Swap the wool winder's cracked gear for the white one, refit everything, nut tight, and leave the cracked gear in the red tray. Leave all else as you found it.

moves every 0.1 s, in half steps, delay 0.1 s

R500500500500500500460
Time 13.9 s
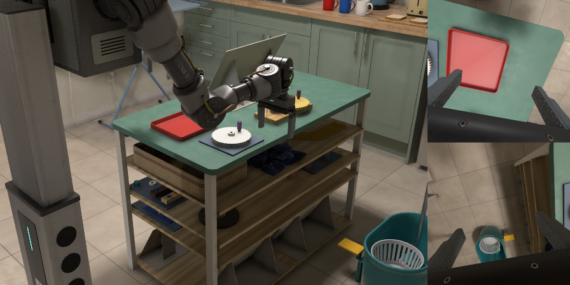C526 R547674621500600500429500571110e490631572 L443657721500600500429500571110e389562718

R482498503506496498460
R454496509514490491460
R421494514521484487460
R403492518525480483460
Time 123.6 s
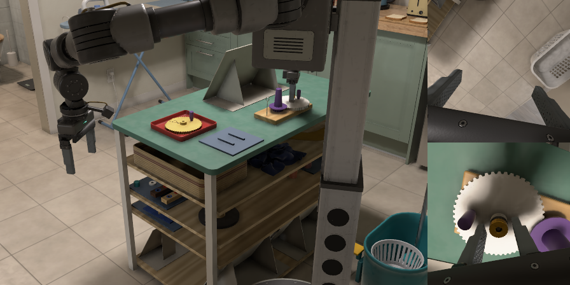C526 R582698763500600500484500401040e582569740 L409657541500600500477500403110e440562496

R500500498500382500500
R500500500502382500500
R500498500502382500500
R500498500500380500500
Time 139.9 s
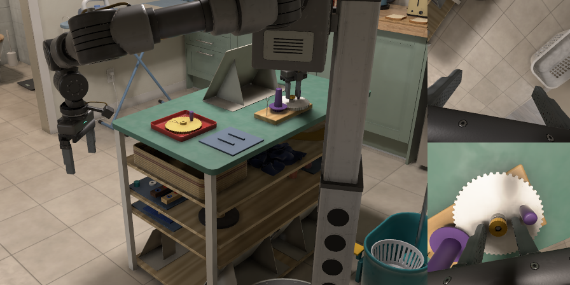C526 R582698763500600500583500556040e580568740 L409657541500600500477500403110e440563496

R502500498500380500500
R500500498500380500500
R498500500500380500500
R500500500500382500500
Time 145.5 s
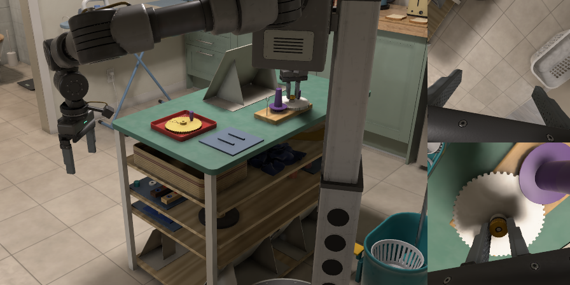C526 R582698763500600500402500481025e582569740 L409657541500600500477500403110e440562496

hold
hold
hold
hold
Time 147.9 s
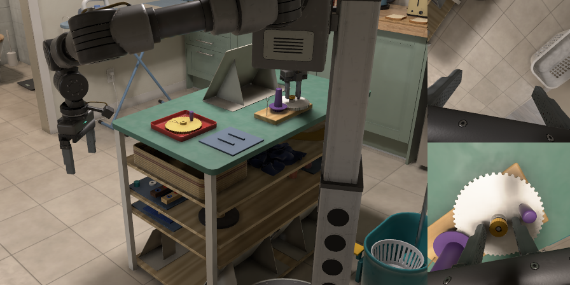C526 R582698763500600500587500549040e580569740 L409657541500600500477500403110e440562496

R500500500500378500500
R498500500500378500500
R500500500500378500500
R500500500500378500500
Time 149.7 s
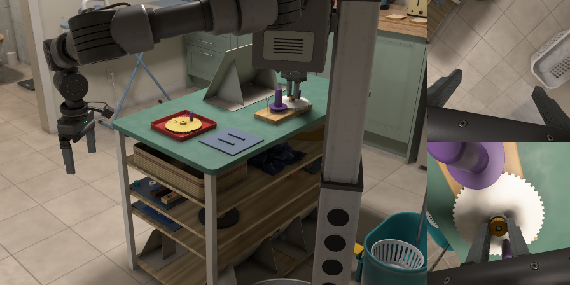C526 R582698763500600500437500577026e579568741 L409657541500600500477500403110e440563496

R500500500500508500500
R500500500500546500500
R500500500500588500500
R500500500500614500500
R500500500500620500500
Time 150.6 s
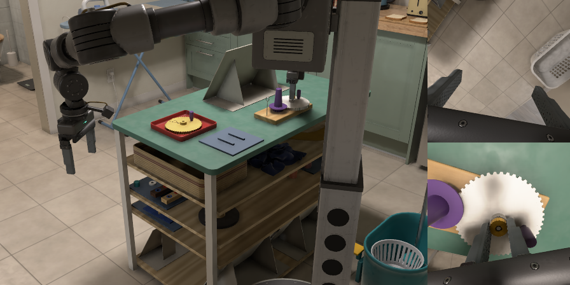C526 R582698763500600500536500593026e580568740 L409657541500600500477500403110e440563496

R500500500500622500500
R500500500500622500500
R500498500500624500500
R500498500500624500500
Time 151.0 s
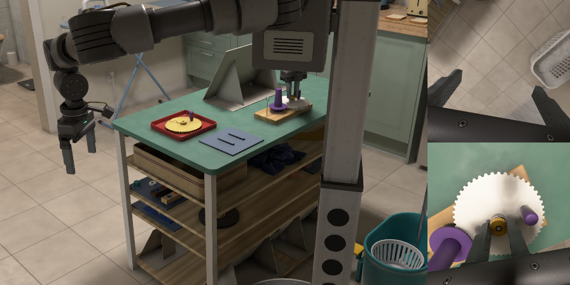C526 R582698763500600500592500540026e580569740 L409657541500600500477500403110e440563496

R500498500500624500500
R500498500500622500500
R500498500500622500500
R500498500500624500500
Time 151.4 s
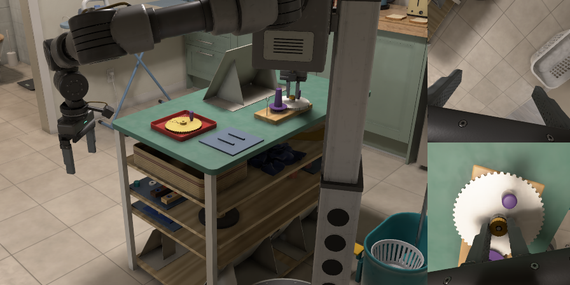C526 R582698763500600500592500461026e581569740 L409657541500600500477500403110e440563496

R500498500500622500500
R500498500500622500500
R500498500500622500500
R500498500500622500500
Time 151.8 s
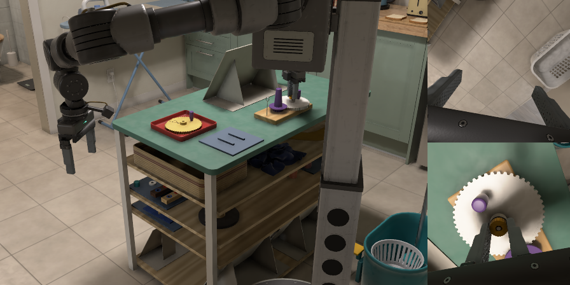C526 R582698763500600500536500407026e582569740 L409657541500600500477500403110e440563496

R500498500500622500500
R500498500500622500500
R500498500500624500500
R500498500500622500500
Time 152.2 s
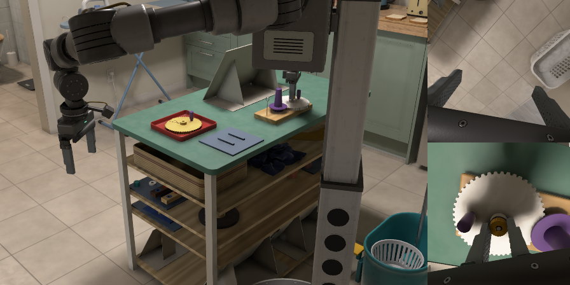C526 R582698763500600500459500409026e582569740 L409657541500600500477500403110e440563496

R500498500500624500500
R500498500500616500500
R500498500500580500500e496496500
R500498498500538500500
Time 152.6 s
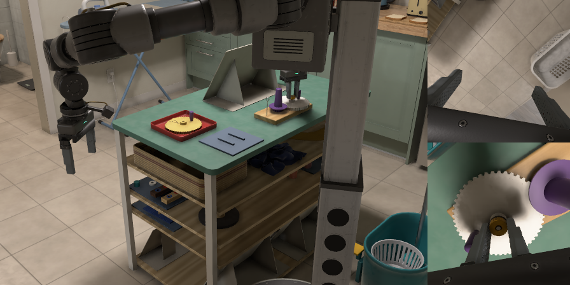C526 R582698763500600500407500464026e583569740 L409657541500600500477500403110e440563496

hold
hold
R500498498500502500500
hold
R500498498500502500515
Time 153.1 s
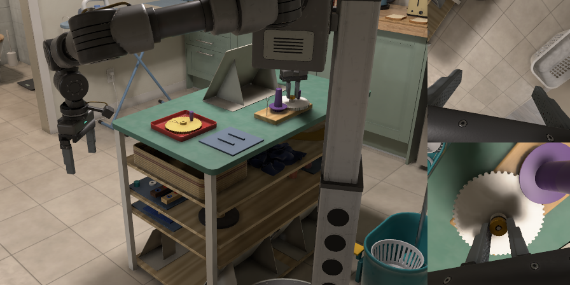C526 R582698763500600500402500480025e582569740 L409657541500600500477500403110e440563496

hold
hold
hold
R502484500
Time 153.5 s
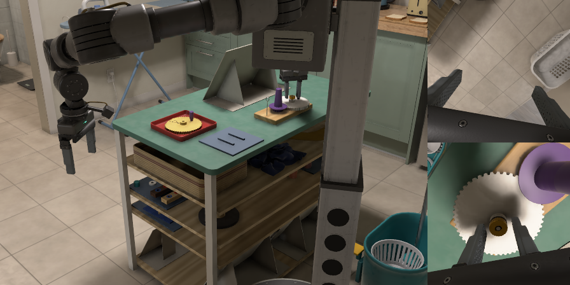C526 R582698763500600500402500481040e582569740 L409657541500600500477500403110e440562496

R502458500
R502424502
R500398500
R502386496
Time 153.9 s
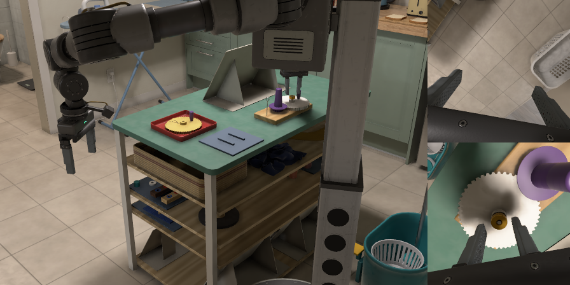C526 R582691763500600500402500481040e582561741 L409657542500600500477500403110e440562496

R506388492
R513404485
R519424481
R528444472
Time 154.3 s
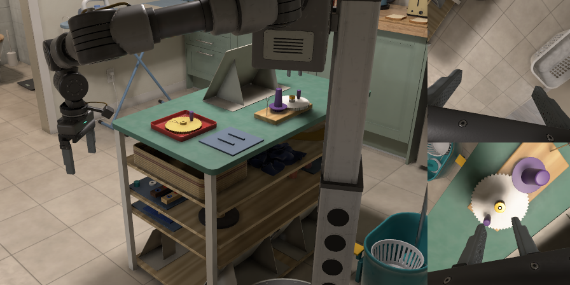C526 R583671761500600501402500481040e581540741 L409657541500600500477500403110e440563496

R538462464
R549482451
R559500441
R563512436
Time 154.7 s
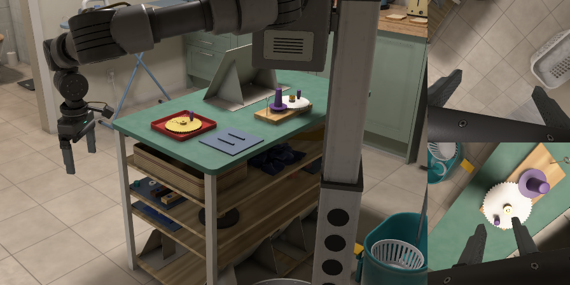C526 R589662755500600500402500481040e580531740 L409657541500600500477500403110e440563496

R561516438
R544512455
R523506475
hold
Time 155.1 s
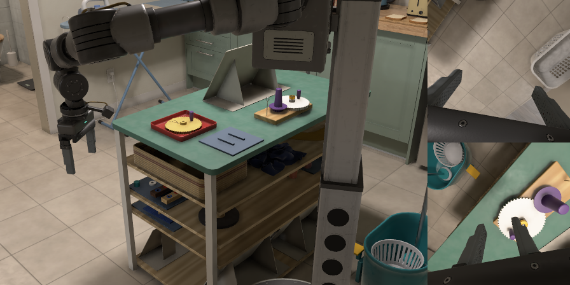C526 R600665744500600500402500481040e582535741 L410657541500600500477500403110e440563496

R500500500
hold
hold
hold
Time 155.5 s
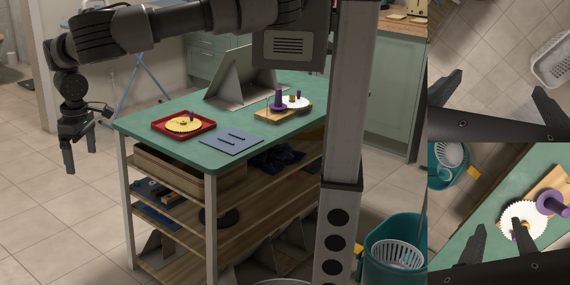C526 R601665743500600500402500481040e582535741 L409657541500600500477500403110e440563496

hold
hold
hold
hold
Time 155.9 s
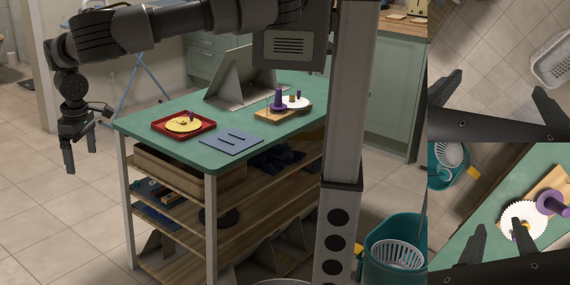C526 R601665743500600500402500481040e582535741 L409657541500600500477500403110e440563496

hold
hold
hold
hold
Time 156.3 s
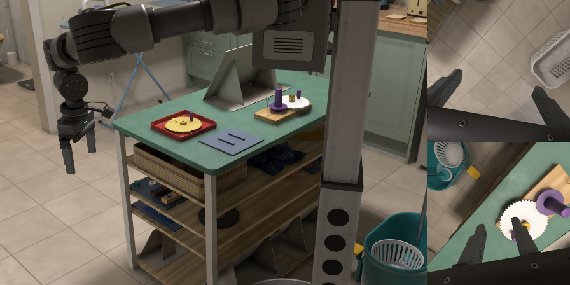C526 R601665743500600500402500481040e582535741 L409657541500600500477500403110e440563496

done
